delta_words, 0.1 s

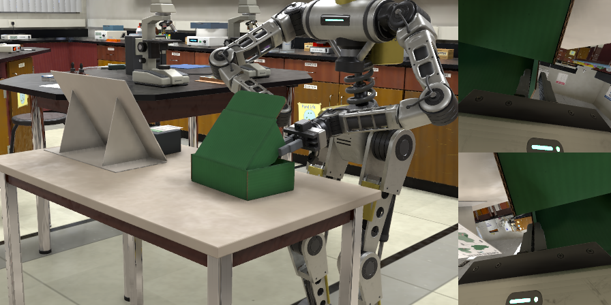R -3 340 1733, -77 22 -60, 62 -1 -79, 2. L 131 341 1568, -75 23 -62, 64 1 -77, 18. Base. Camera 454, 0 22 98, 100 -1 0

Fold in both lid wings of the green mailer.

R down 1 tipaway 0 close 2 L right 17 up 1 away 13 tipaway 0
